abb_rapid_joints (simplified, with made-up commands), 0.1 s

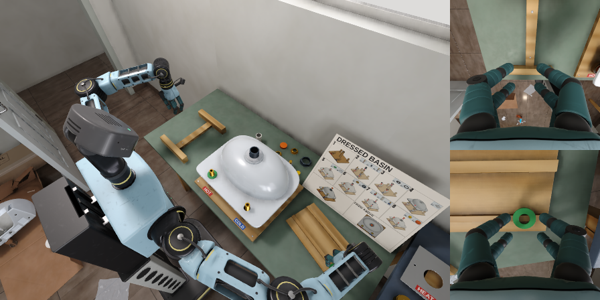R joints 83 75 -106 64 -81 69 -90, 436 -584 54, 0 0 -100, -22 -98 0, 43, tips 19 -30 131, 19 30 131, -19 29 131, -19 -30 131. L joints 131 79 -122 111 -80 95 -58, 414 370 250, 0 0 -100, 2 -100 0, 35, tips 19 25 131, 19 -25 131, -19 -25 131, -19 25 131. Torso joints 672. Base. Camera 91 -445 1013, 35 47 -81, 74 -67 -7
T_ROB_R: MoveAbsJ [83.3,75.4,-106.5,64.2,-81.3,68.8,-89.8], v10, fine, tool0;
T_ROB_R: g_MoveTo 43.1;
T_ROB_R: Set_thumb [18.6,-29.6,131.5];
T_ROB_R: Set_index [18.6,29.7,131.4];
T_ROB_R: Set_middle [-18.6,29.2,130.9];
T_ROB_R: Set_ring [-18.6,-30.0,131.4];
T_ROB_L: MoveAbsJ [131.3,79.0,-122.4,111.3,-80.2,94.9,-58.4], v10, fine, tool0;
T_ROB_L: g_MoveTo 34.5;
T_ROB_L: Set_thumb [18.6,25.4,131.2];
T_ROB_L: Set_index [18.6,-25.3,131.4];
T_ROB_L: Set_middle [-18.6,-25.0,130.7];
T_ROB_L: Set_ring [-18.6,24.6,131.1];
Set_torso [672.1];
Set_base [0.0,0.0,0.0];

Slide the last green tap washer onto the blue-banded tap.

T_ROB_R: MoveAbsJ [79.8,72.8,-106.9,60.9,-79.2,65.3,-91.0], v150, fine, tool0;
T_ROB_R: Set_index [18.6,29.2,131.6];
T_ROB_R: Set_middle [-18.6,29.5,131.6];
T_ROB_R: Set_ring [-18.6,-29.8,131.6];
T_ROB_L: Set_ring [-18.6,25.0,131.4];
